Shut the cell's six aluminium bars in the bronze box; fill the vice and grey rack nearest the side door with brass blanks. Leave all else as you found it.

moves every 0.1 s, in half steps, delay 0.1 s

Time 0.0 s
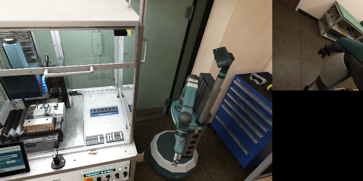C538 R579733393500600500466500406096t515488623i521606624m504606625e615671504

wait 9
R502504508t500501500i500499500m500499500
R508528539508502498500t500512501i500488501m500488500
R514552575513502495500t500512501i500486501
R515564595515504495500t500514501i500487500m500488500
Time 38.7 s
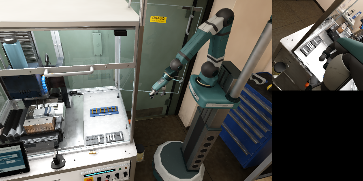C538 R544676458504600502409504460027t516518607i516576607m506544574e624558497

B556500494
B561500493
B565500492
B567499492
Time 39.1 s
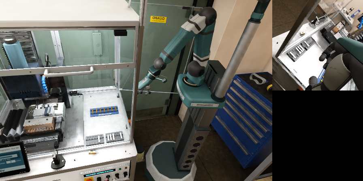C538 R519676459504600502408504461027t516518607i516576607m506544574e601558497

B565499493
B561500495
B555500496
B547500495
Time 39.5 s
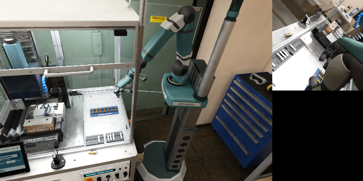C538 R490676461504600502407505463027t516518607i516576607m506544574e574558497

B537500496
B525500497
B513500498
hold
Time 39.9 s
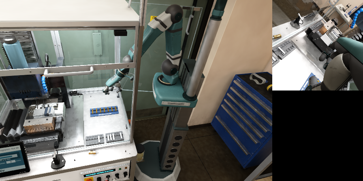C538 R476676462504600501407505464027t516518607i516576607m506544574e557558497

hold
hold
hold
R490502496
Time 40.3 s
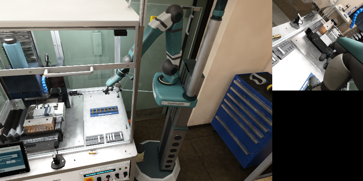C538 R476676462504600501407504464027t516518607i516576607m506544574e556558497

R453512480498502502500
R410522464496502506500
R386530455494504508500
R382532453494504508500
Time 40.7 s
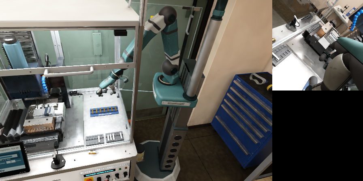C538 R466678458502600500406502465027t516518607i516576607m506544574e547561493

R386530453494504508500
R386528455492504508500
R384528455492504510500
R382530453492504510500
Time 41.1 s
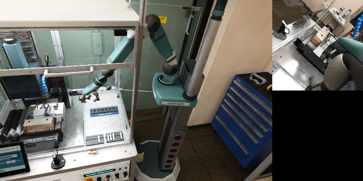C538 R442685448498600496405497468027t516518607i516576607m506544574e526570485

R384530455494504508500
R384528455494502508500
R386528455492502510500
R388530455492504510500
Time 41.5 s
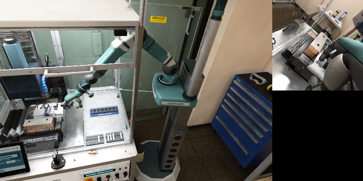C538 R414692436492599492405490470027t516518607i516576607m506544574e509584479

R394530461494502508500
R402530466496502506500
R409530474
R421528479498502504500
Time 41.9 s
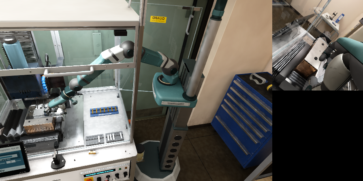C538 R394697429489599489405486472027t516518607i516576607m506544574e497604474

R451516488
hold
R498498502
hold
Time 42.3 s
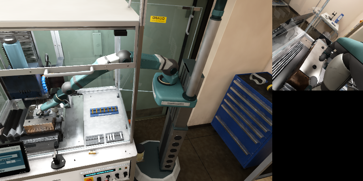C538 R383701426488599488405485473027t516518607i516576607m506544574e491617472

R500502500
R500512498
R500522498
R500522498
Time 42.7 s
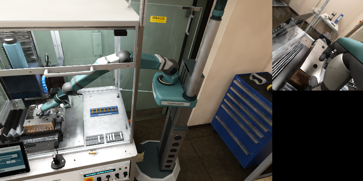C538 R383703426487598488405485473027t516518607i516576607m506544574e491617472

R500516498500500502500
hold
hold
hold
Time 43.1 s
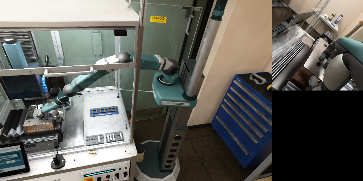C538 R383705425486598488405483473027t516518607i516576607m506544574e491619472

Ri500499501
Rt501505500i500495501
hold
Ri501495500
Ri500495500
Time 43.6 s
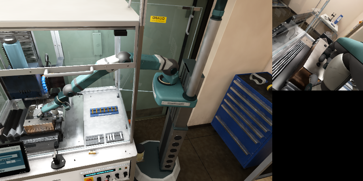C538 R383705425486598488405483473022t517521607i517573607m506544574e491619472

Rt500497499i501495500
hold
Rt499497500i500496501
Rt500501500i500499500
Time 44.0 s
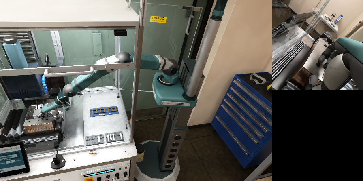C538 R383705425486598488405483473022t517519606i517569607m506544574e491619472

Rt500507499i501495498m500500498
Rt501512497i502491496m500500497
R500504502t501511497i502490496m500500497
R500502502t501512497i502488497m500500497
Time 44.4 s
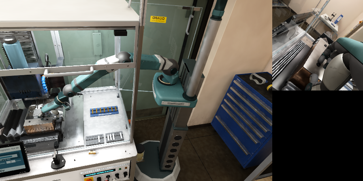C538 R383705425486598488405483473018t517522606i518567606m506544572e491619472

R500500502m500500497
R500498502i501488496m500500497
Ri501487495m500500497
R500500500
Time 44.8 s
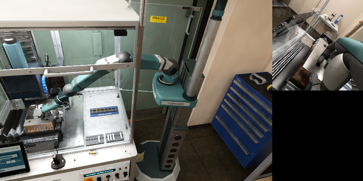C538 R384705425486598488405483473017t517523607i518567607m506544568e491619472

R498498500m500500497
R498498502
R498496500m500500497
R500494500
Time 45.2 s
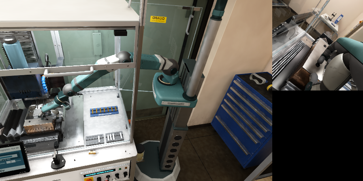C538 R384704426487598488405484473017t517524607i517567608m506544565e491619472

R500490500
R500486500t500511495m500501499
R500484500
R500484498500500500500t500506497i502490495
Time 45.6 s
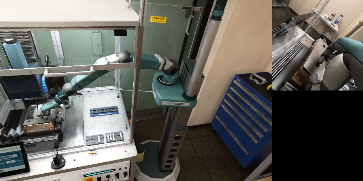C538 R383702426487598488405484473016t517525607i517567609m506545563e491618472

R500484498t499502499i501493496
Rt500503498i502492495
R502496500t500505498i502491495
Rt500506497i502489494
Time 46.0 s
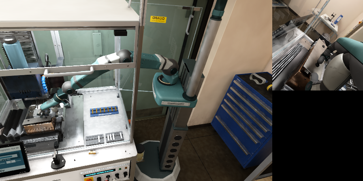C538 R383700425487598488405484473017t517525606i517568609m506545563e491616472

Rt500507497i502488493
Rt500509497i503487493
Ri503486492
R500500502
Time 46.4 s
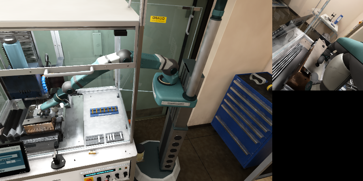C538 R383700425487598488405484473017t517525606i518568609m506545563e492616472

hold
R500498502
hold
R500498504
hold
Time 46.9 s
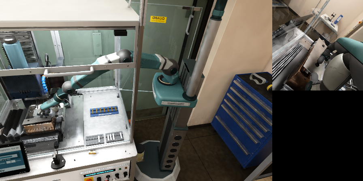C538 R383700426487598488405484473017t517525607i518567608m506545563e492616472

R512496505
R532490511
R559486519502498502500
R583490530504496502500
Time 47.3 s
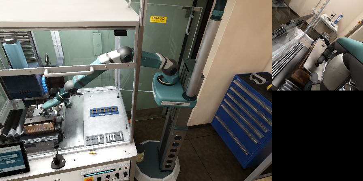C538 R386699427487598488405484473017t517525607i518567608m506545563e493612473

R598494534506494502500
R600494536506494500500
R600496538506494500500
R600496540506496500500
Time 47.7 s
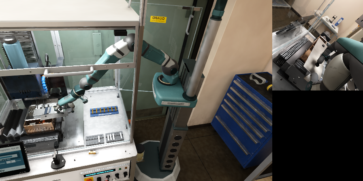C538 R408697435485598491407483468017t517525607i518567608m506545563e502594476

R600498538506494500500
R598504538506494500500
R594518538508494502500
R588536540508492502500
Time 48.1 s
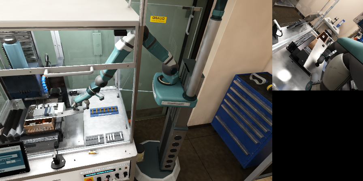C538 R429698444484599495408483464017t517525607i518567608m506545563e512582480

R580554541510492504500
R568568539510492504500
R558578538510492506500
R552584536510492506500
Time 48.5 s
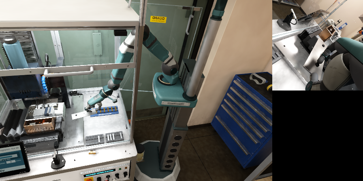C538 R445710452481598500411483457017t517525607i518567608m506545563e512581480

R550588536510492506500
R548588536510492506500
R546586534510494506500
R541582530508494506500
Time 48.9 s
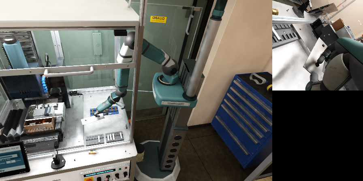C538 R454726459477597506414483451017t517525607i518567608m506545563e502592478

R533576525508496504500
R517564513504498502500
R506548504
R502532500
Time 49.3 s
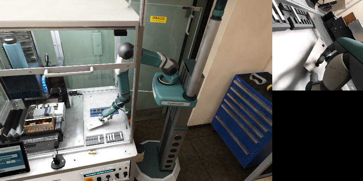C538 R460743464474596510417483448017t517525607i518567608m506545563e494607476

R500518500
hold
hold
Rt500507498i502489494
Rt500502499i501496498
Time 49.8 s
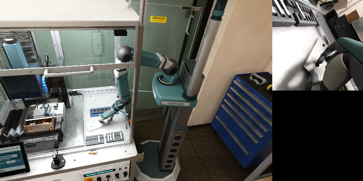C538 R460747464474596510417483448017t517524607i518567608m506545563e492612476

Rt500499500i500501500
Rt500497500i500503500
R500500500
hold
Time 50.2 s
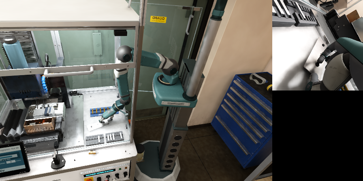C538 R461747464474596510416483448019t517523607i518568608m506545563e492612476

R500498500i500502500m500500501
R500496500t500501500i499501500m500499505
R502488500m500500506
R510460492496502498500m500500506
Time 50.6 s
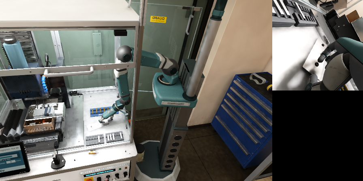C538 R460746464474596510417483448021t517521607i518571608m506544564e492612476

R521436479490504496500m500500506
R546450454476510491500m500499505
R571478429461514486500t500501499
R580494414455516482500m500500502
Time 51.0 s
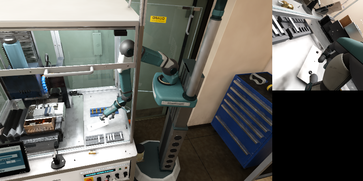C538 R466737459477597502414481453020t517522607i517571608m506544572e497602474

R582498414455516480500m500500501
R584500414455514476500
R581506418459512476500
R556530444473508483500
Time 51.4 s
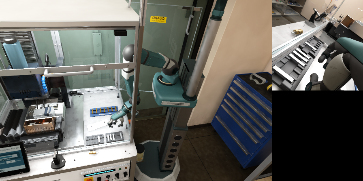C538 R483736441490595472407481470019t517523606i517571608m506544574e503604460

R529550469486502491500
R511538485494500496500
R506514496
hold
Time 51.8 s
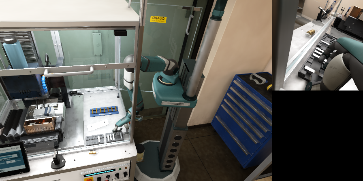C538 R491743432497592460404486475019t517523606i517571608m506544574e504614452

R502500500
hold
hold
R498500500
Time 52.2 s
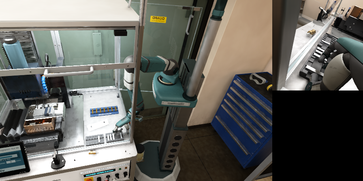C538 R492743432497591460404486475019t517523606i517571608m506544574e504614451

hold
R498500500
hold
hold
hold
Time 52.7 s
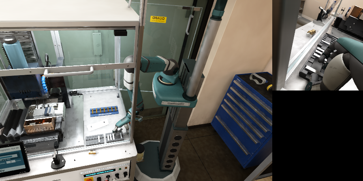C538 R491743432497591460404486475019t517523606i517571608m506544574e504614451

R500508500t501504501i501495500
R500518500
R500516500t500504500i500495500
R500510500i500495500
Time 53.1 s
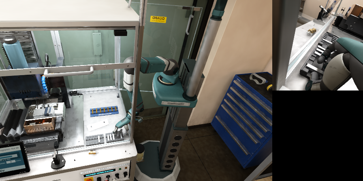C538 R491745432497591460404486475014t518527607i518567608m506544574e504616451

Rt500502500i501495500
Rt500502500i501494500
Rt500503500i500494500
Rt500503500i500494500
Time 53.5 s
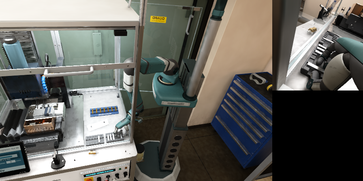C538 R491746432497591460404486475008t517530607i518561608m506543574e503618450

Rt500503500i500494500
Rt500503500i501494500
Rt500504500i501495499
Rt500502500i500498499
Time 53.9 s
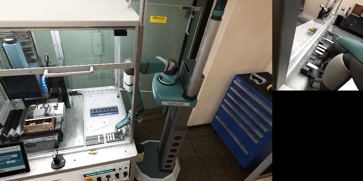C538 R491746432497591460404486475000t517533607i519554609m506543574e503618451

Rt501501499i501497498m500500499
Rt501504497i501495496m500500497
Rt501506496i501493496
Rm500500497
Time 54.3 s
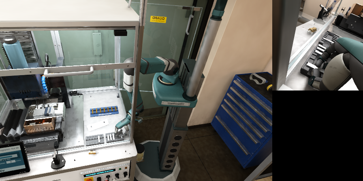C538 R491746432497591460404486475000t518534606i519553608m506544572e503618451

R500496500t500507497i501492497m500500497
R500490500m500500497
R500486502i502492496m500500497
R498478502t501507496m500500497
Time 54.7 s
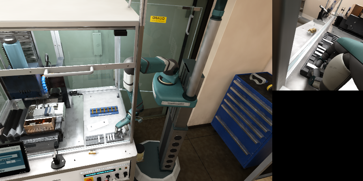C538 R491745432497591460404486475000t518534606i519553609m506544569e503617451

R478452499506496504500
R454430498514492509500m500500497
R424428497527484513500
R398436496535478517500
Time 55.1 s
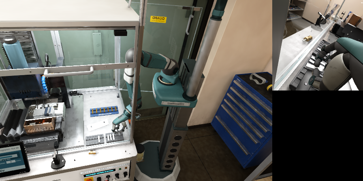C538 R486736432495593464405484472000t518535606i522552609m506544566e506605455

R386440495537476518500m500501498
R384442497537474518500
R382440497539472518500
R384442497539470516500
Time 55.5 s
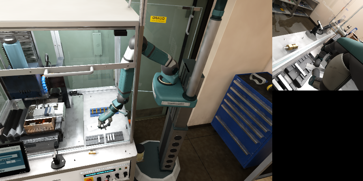C538 R460722431485598491416483449000t518535606i522552609m506545563e510591465

R382442499539470516500
R384444499539468514500
R384444499539468514500
R386444499537466514500
